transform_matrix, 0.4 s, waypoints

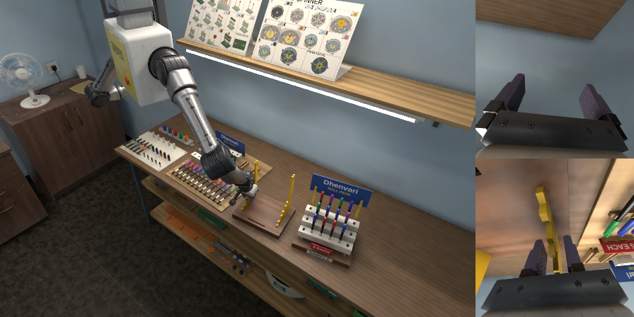R 274 -401 72, 31 14 -94, -42 91 0, 32. L 271 409 305, 69 19 -70, -27 96 0, 94. Base. Camera -344 -1259 1171, 42 65 -63, 84 -55 -1
right matrix: -0.854 -0.418 0.309 0.274 -0.393 0.909 0.142 -0.401 -0.341 0.000 -0.940 0.072; gripper: 0.032
left matrix: -0.672 -0.266 0.692 0.271 -0.184 0.964 0.191 0.409 -0.718 0.001 -0.697 0.305; gripper: 0.094
base: 0.000 0.000 0.000

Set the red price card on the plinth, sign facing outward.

right matrix: -0.854 -0.418 0.310 0.270 -0.393 0.908 0.142 -0.403 -0.341 0.000 -0.940 0.085
